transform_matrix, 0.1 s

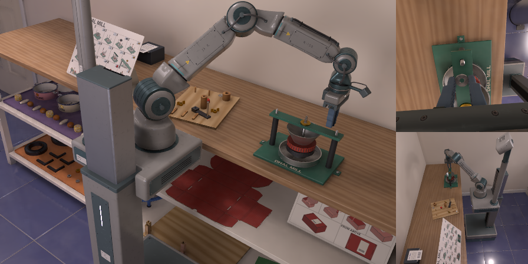R 427 -479 189, -1 -1 -100, -100 0 1, 22. Base. Camera -876 -844 929, 69 49 -53, 60 -80 4
matrix: -0.004 -1.000 -0.007 0.427 -1.000 0.004 -0.006 -0.479 0.006 0.007 -1.000 0.189; gripper: 0.022
base: 0.000 0.000 0.000

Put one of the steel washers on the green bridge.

matrix: -0.004 -1.000 -0.006 0.425 -1.000 0.004 -0.006 -0.490 0.006 0.006 -1.000 0.186; gripper: 0.019
